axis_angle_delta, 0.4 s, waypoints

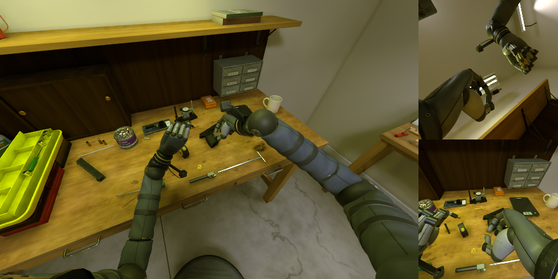R 541 4 213, 0 57 -82, 100 0 -1, 1, tips 17 34 106, 19 56 108, 6 44 67, -10 41 59, -22 40 53. L 549 107 271, 91 -24 34, 42 52 -74, 0, tips 18 -37 106, 19 -51 108, 7 -45 65, -10 -42 58, -22 -41 53. Head 3 46. Camera 130 3 615, 69 4 -72, 5 -100 0

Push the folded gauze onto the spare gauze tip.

right position: 0.3 6.7 1.5; rotation: 0.77 -0.43 0.47 1.2; gripper: 0.0; thumb: 0.0 0.3 -0.1; index: 0.0 -0.3 -0.1; middle: 0.0 0.0 0.0; ring: 0.0 0.0 0.0; little: 0.0 0.0 0.0
left position: 0.0 0.1 0.0; rotation: 0.00 0.99 0.12 0.2; thumb: 0.1 -0.3 -0.1; index: 0.1 0.5 -0.4; middle: 0.0 0.0 0.0; ring: 0.0 0.0 0.0; little: 0.0 0.0 0.0
